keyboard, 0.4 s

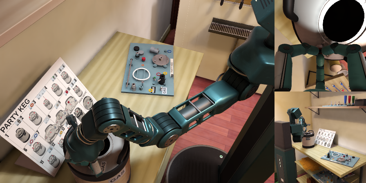R -134 662 321, 0 100 0, 100 0 7, 9, tips 0 -13 136, 11 6 136, -11 6 136. Base. Camera 1705, 0 73 68, 100 0 0

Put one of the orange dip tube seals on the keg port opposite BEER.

> thumb 0 -3 2 index 4 2 2 middle -4 2 2
